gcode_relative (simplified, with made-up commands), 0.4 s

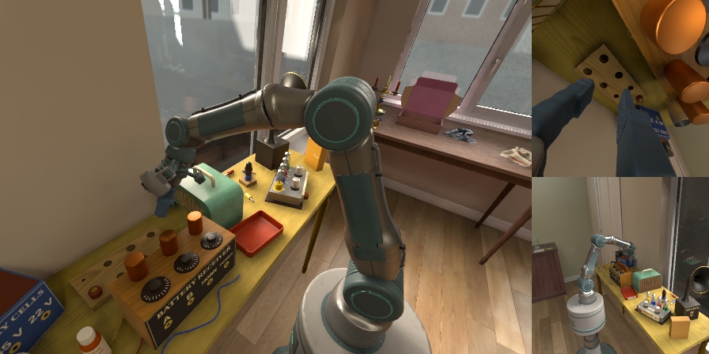R 618 -18 1154, 26 27 -93, -36 92 17, 39. Base. Camera 227 395 1645, 19 -81 -56, -95 -29 9

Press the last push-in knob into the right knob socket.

G91 G1 X53.7 Y84.0 Z-37.1 A-7.9 B-2.3 C17.8 S39.1
